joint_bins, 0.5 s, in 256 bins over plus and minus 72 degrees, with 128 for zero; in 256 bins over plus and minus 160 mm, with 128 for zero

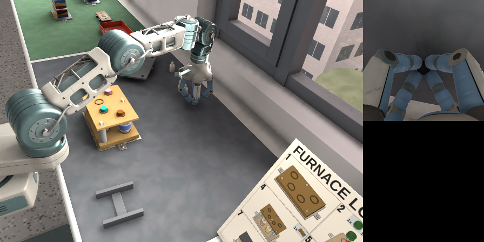R joints 15 -26 58 40 -1 82 -50, 742 58 38, 0 0 -100, 48 88 0, 14, tips 0 -16 156, 17 0 156, 0 17 156, -17 0 156. Torso joints 587. Base. Camera 245 -673 667, 40 65 -64, 88 -48 6

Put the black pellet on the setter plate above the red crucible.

154 89 88 170 129 126 139 1 128 128 128 128 128 128 128 128 128 128 128 128 128 128 128 128
